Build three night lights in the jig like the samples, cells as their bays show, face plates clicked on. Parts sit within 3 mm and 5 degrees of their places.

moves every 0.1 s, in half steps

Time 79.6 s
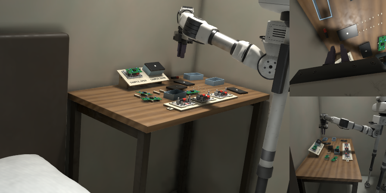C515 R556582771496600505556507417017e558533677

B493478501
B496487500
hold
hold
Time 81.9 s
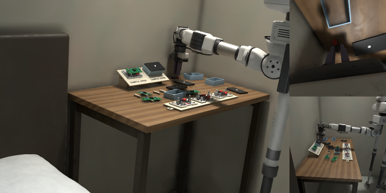C515 R553609786496600505556507417017e569549694

hold
hold
hold
hold
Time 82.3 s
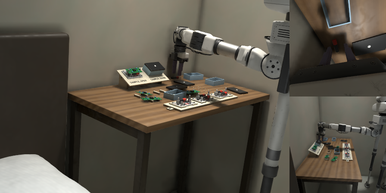C515 R553609786496600505556507417040e569549694

hold
R500506500
R498516498
R498524496
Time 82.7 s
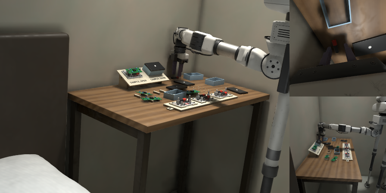C515 R553611786496600505556507417040e569550694

R498526498
R498520500
R500516500
hold
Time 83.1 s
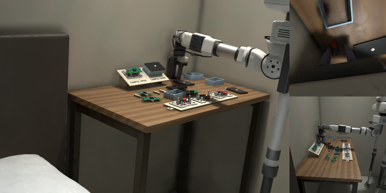C515 R553614786496600505556507417040e569552694

R500504500
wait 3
R500500500500500500460
hold
hold
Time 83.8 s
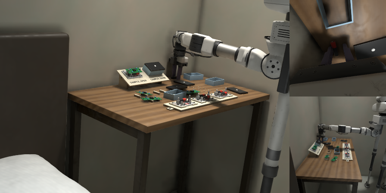C515 R553615786496600505556507417026e569552694

hold
hold
hold
R500490496
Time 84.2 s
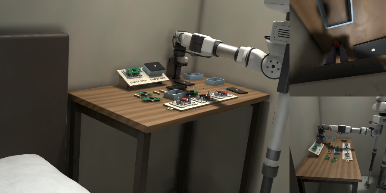C515 R553615786496600505556507417013e569552694

R500470490500498500500
R500452472
R501442444500496498500
R499448416498496498500
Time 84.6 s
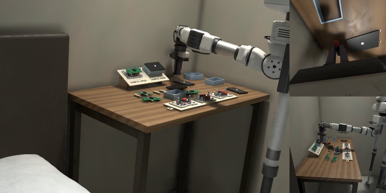C515 R553605778496600506557507418013e565547687

R499462398498496498500
R501478388498496498500
R501486386498496498500
R501492384498496498500
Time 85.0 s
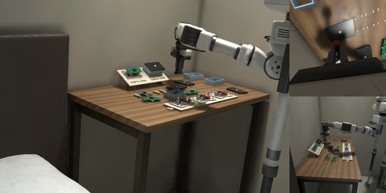C515 R553601756497600505560506420013e556541666

R501496386498496498500
R501498386498494498500
R501498386496494498500
R501496386
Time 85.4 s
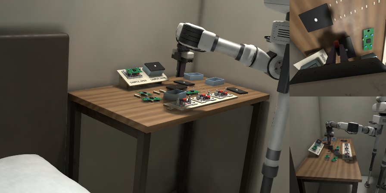C515 R553601733497600503563504422013e552538644

R501496386498496498500
R501498386498496498500
R501498386498494498500
R501496386
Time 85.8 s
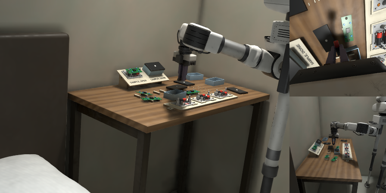C515 R554600713498600503565503424013e554536621

R501496386498496500500
R501496386498496500500
R501498386498494498500
R501498388
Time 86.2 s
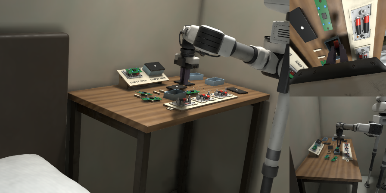C515 R554599687499600502567503426013e562536599

R501498388498496498500
R501498388496496498500
R501498388496494498500
R501502392
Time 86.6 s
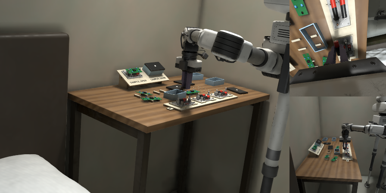C515 R554599665500600500570501428013e575537579

R501510400498496500500
R501522426
R500536464
R500534492500500498500
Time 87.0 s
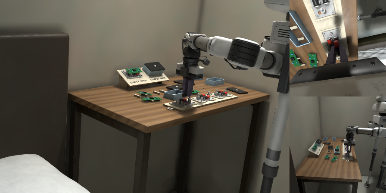C515 R555604652500600500571500429013e587540568

R500520502
hold
hold
R500504500
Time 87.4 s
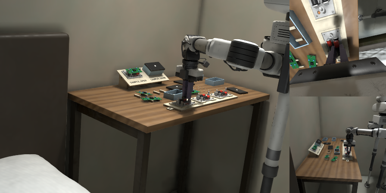C515 R555606653500600500571500429013e586541568

R500510500
R500516500
R500518502
R500518502
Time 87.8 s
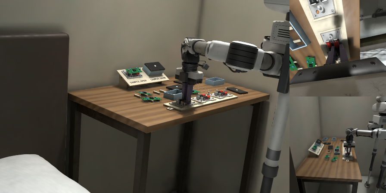C515 R555609653500600500571500429013e586543568

R500518500
R500520500
R500524500
R500522500
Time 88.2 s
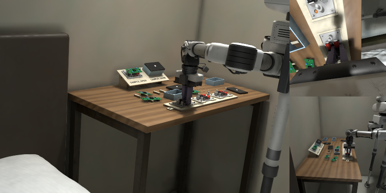C515 R555611653500600500571500429013e585544568

hold
R500510500
R500504498
hold
hold
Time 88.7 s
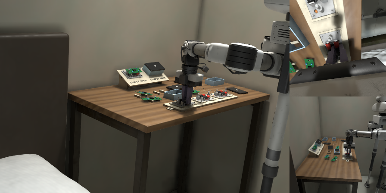C515 R555611653500600500571500429013e585544568

R500504500500500500510
R500504500500500500504
hold
R500504498
R498496500
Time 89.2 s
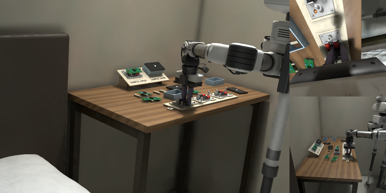C515 R555612653500600500571500429017e585544568

R500478498
R496458500500504500500
R476440508500512500500
R450434517500518500500
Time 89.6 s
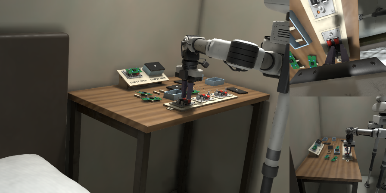C515 R554606652500600500569500428017e585541568

R422448527500522500500
R404470533500526500500
R396492535500526500500
R396508535500524500500
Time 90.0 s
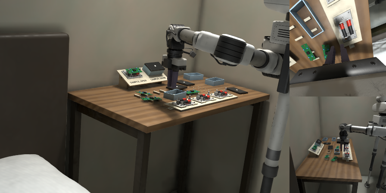C515 R535597659500600500555500417017e576540578

R404528531500524500500
R416546527500524500500
R446554517500518502500
R474548510500512502500
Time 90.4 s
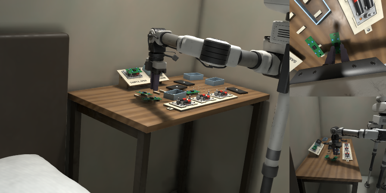C515 R520603664501600500543499410017e566545588

R492530504
hold
hold
hold
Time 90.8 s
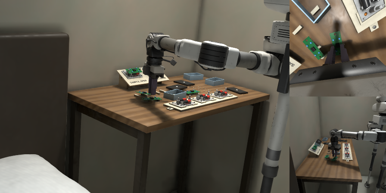C515 R518608665500600499539499408017e566547588

R500510500502500500505
R500520500
R502524498
R502518498
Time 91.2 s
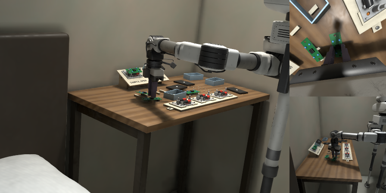C515 R518611664500600500539500408022e566549588

R500512500
R498508500
R500506500
R500502500
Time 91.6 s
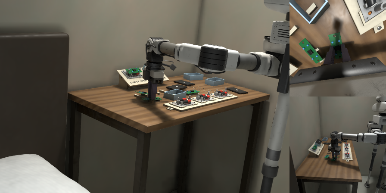C515 R518613664500600500539500408022e566550588

hold
hold
hold
R500500500500500500488
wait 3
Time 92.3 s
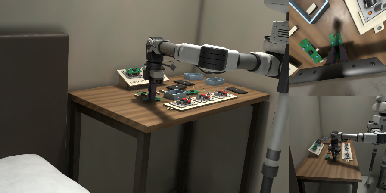C515 R518613664500600500539500408013e566550588

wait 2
R500498500500500500497
R506482498500496500497
R516462496500490500497
R542450488498480500497
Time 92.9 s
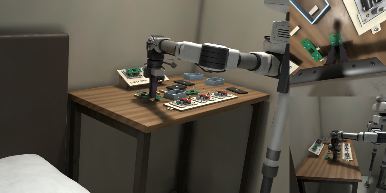C515 R519609664500600501542500409013e566548587

R570452479498476500506
R590464473498472500500
R600480471500470500500
R602490471500470500500
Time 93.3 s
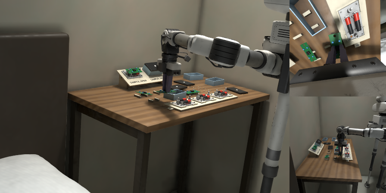C515 R533602660500600500556500417013e575542578

R598496471500474500500
R578502477500480498500
R552506485500486498500
R526504494500492498500
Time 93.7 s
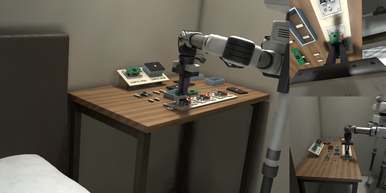C515 R551602655500600500570500428013e583540570

hold
hold
hold
R500508500
R498512500
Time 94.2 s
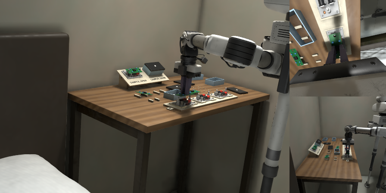C515 R552602655500600500571500429013e584540570

R498516502
R498514502
R500516500
R500514498
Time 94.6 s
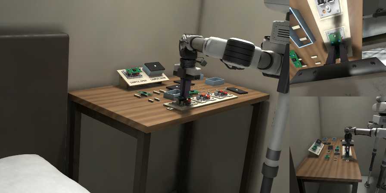C515 R552605655500600500571500429013e583541570

R500512500
R500510500
hold
hold
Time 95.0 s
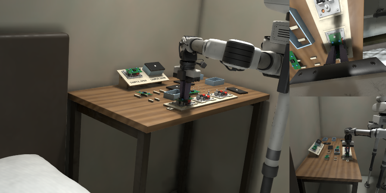C515 R552607655500600500571500429013e583542570

hold
R500504500498500500510
R500504500498500500509
hold
R500504500500500500500
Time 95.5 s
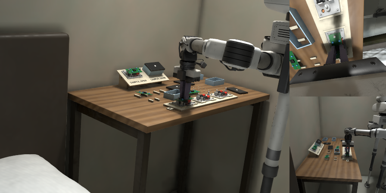C515 R552607655500600500571500429013e583542570

hold
R500502500
R500492500
R500474500
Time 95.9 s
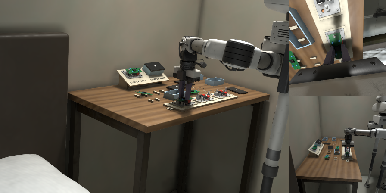C515 R552607655500600500571500429022e583542570

R486466510498500502500
R460472530496500504500
R435488551494500506500
R421498561492500508500
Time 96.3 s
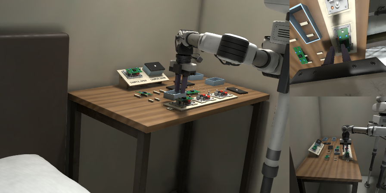C515 R547602659498600498571500429022e577538577

R417502563492500510500
R415502563492500510500
R417506563492500510500
R417508563492500510500
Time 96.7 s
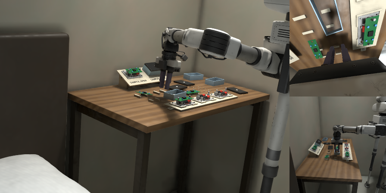C515 R528602673492599491571500429022e565537593

R419512563492500508500
R421516559492500508500
R435522549494500508500
R456526532496500508500
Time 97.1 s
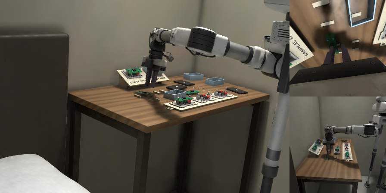C515 R513605684487598486571499429022e557538610

R478522516
R492512506
hold
R500500500
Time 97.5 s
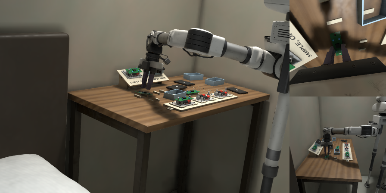C515 R510608687485598485571500429022e555540613

hold
hold
R498510498
R496518496
R496522496
